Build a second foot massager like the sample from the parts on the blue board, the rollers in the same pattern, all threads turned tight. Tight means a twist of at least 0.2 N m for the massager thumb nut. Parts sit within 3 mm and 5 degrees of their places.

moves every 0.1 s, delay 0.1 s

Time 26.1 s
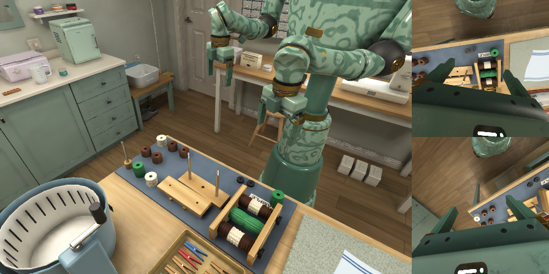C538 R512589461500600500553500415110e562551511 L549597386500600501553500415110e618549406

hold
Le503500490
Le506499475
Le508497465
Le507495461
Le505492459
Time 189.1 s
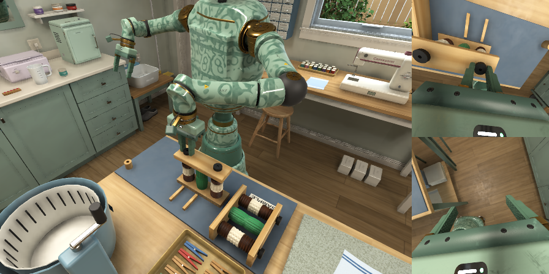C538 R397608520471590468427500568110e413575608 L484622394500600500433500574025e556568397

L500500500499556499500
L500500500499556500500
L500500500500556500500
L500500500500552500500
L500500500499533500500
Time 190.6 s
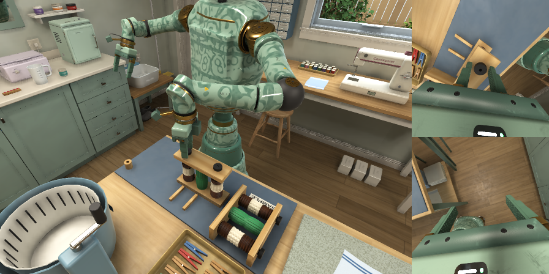C538 R397608520471590468427500568110e413575608 L484623394500600500504500600037e556570398

L500500500500444501500
L500500501500444500500
L500499500500445500500
L500499500500445500500e500490498
L500499500500444501500
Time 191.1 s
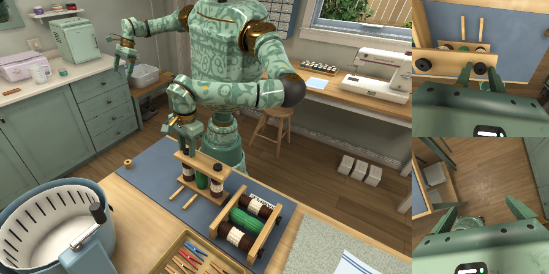C538 R397608520471590468427500568110e413575608 L484623394500600500416500555037e556567397

L501499500500444501500
L501500501500445500500
L500500501500445500500
L500500500500444500500
L500499500500444501500
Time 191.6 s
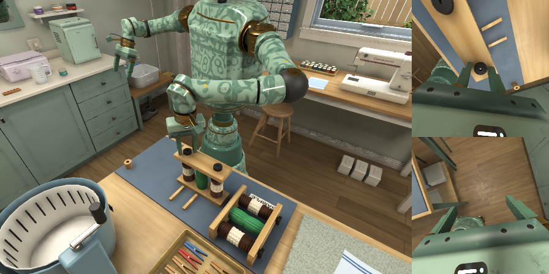C538 R397608520471590468427500568110e413575608 L484623394500600500411500455037e556564397

L501499500500444501500
L501499500501444501500
L500500501501444500500
L500500501500445500500
L500500500500445500500
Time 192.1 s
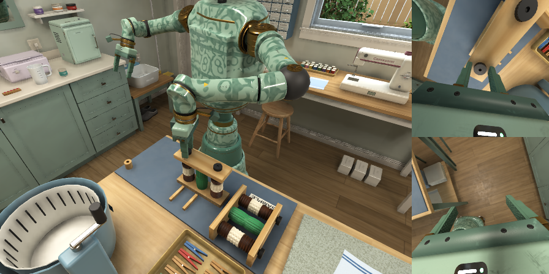C538 R397608520471590468427500568110e413575608 L484623394500600500494500400037e556561396

L500499500500444501500
L500499501500444501500
L501500500500444501500
L501500500500445500500e500493500
L500499500501445500500
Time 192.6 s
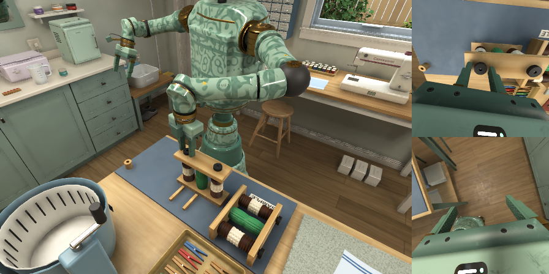C538 R397608520471590468427500568110e413575608 L484623394500600500583500445037e556558396

L500499501501445501500
L501500500500444501500
L501500500500444500500
L500499500500448500463
L500499500500467500500
